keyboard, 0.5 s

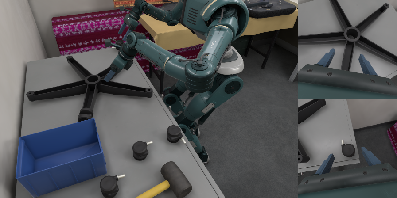R -161 569 1240, -56 80 -22, -37 0 93, 85. L -165 539 784, -57 82 12, 27 4 96, 75. Base. Camera 1436, 0 66 75, 100 0 0

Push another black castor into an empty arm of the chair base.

R> a2 f5 L> d2 f2 w6 i2 q1
